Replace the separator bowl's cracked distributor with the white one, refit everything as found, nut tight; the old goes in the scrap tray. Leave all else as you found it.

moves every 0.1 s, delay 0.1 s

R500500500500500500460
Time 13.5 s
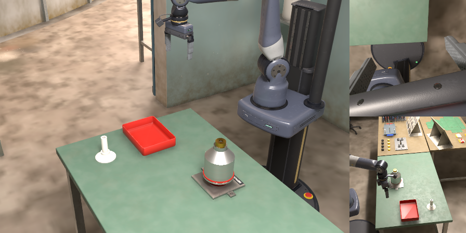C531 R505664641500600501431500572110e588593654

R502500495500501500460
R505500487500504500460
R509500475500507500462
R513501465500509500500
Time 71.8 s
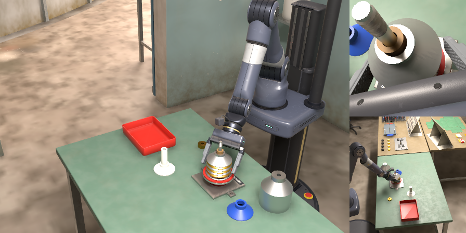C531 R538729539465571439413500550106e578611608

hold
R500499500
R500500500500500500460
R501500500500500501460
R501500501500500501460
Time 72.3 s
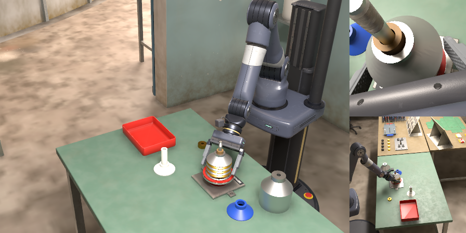C531 R538730539465571439413500550102e577612607

R500499501500500500460
R499499501500500499490
R500499501500500500490
R500499501500500500490
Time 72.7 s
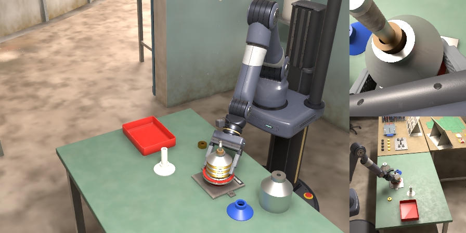C531 R539730539465571439413500550087e577612607

hold
hold
hold
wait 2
R500490501
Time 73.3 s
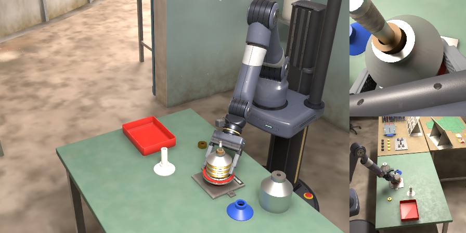C531 R539730539465571439413500550086e577612607

R500481501
R501474501
R501472501
R500471501
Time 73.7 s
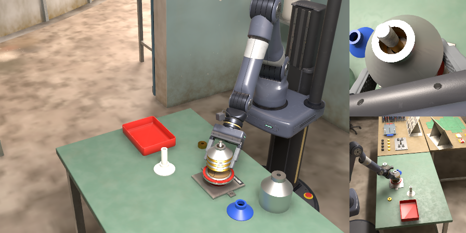C531 R539722539465571439413500550086e580608612

R500471501
R500471501
R500470501
R500471501
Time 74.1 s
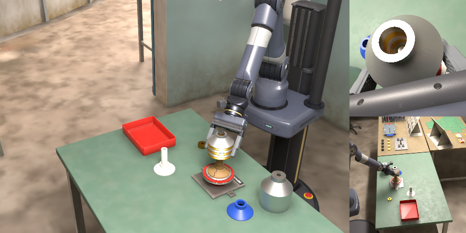C531 R539710539465571439413500550086e585602620

R500471501
R497474502
R492476503500502500500
R481485508499504500500
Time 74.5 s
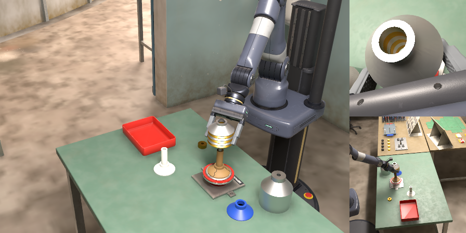C531 R538698540465571439414500550086e589598628

R469497513499507500500
R459507516500509500500
R455512517500510501500
R455516519500510501500
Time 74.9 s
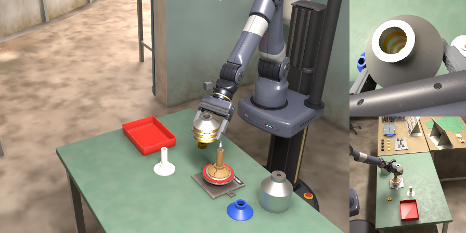C531 R524698545458571443419500559086e586598629

R455518519500509500500
R455519519500509500500
R456519519500509500500
R459517518500508501500
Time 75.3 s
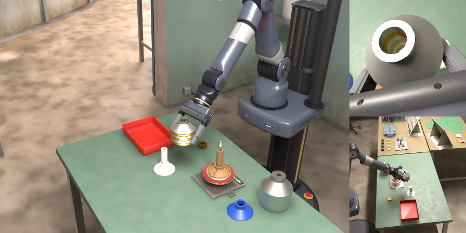C531 R504706552451571449429500570086e576603625

R464515516500507501500
R473511512500505500500
R482506509500503500500
R492502505
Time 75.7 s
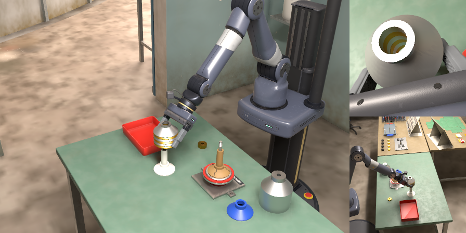C531 R491713558446571454435500576086e566608623

hold
hold
hold
R501506500
R502514499
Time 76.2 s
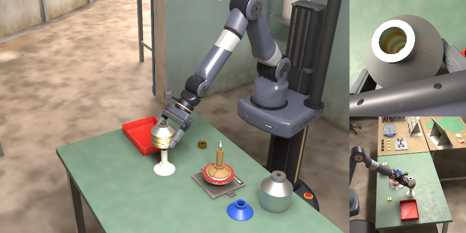C531 R489713559446571455435500576086e565609622

R502521499
R501522500
R501518501
R501513501
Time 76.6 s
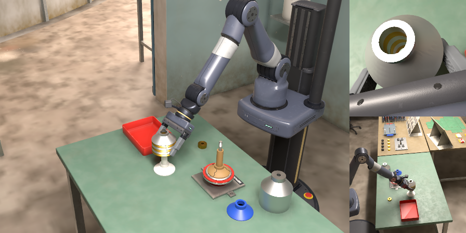C531 R490723558446571454435500576086e561613619

hold
R500501501
hold
hold
hold
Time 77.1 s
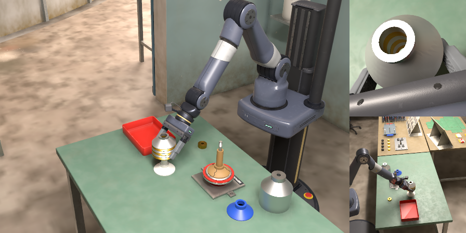C531 R490725558446571454435500576086e560615617

R501500501
hold
R501502500
R501503500
R501504501
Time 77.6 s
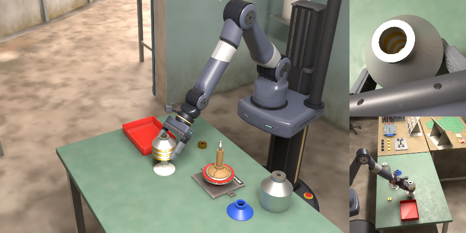C531 R490726558446571454435500576086e559615617

R500504501
R500505501
R500504501
R501504501
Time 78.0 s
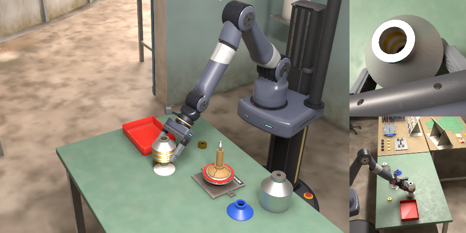C531 R490729558446571454435500576086e558616616

R501504501
R501504501
R500504501
R500503501
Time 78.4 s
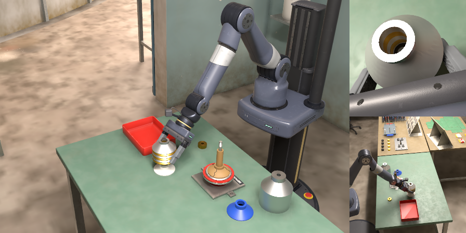C531 R490731558446571454435500576086e557618615

R500502501
hold
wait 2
R501499501
R501500500
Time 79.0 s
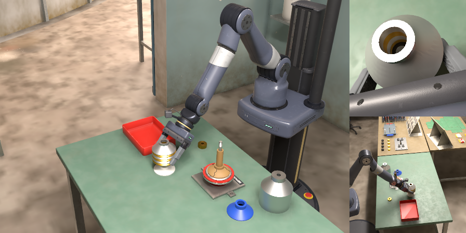C531 R490732558446571454435500576086e557619615

R501502500
R501503501
R501504501
R500504501
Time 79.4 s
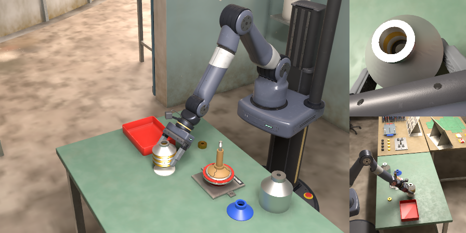C531 R490733558446571454435500576086e556619614

R500504501
R501504501
R501505501
R500505501
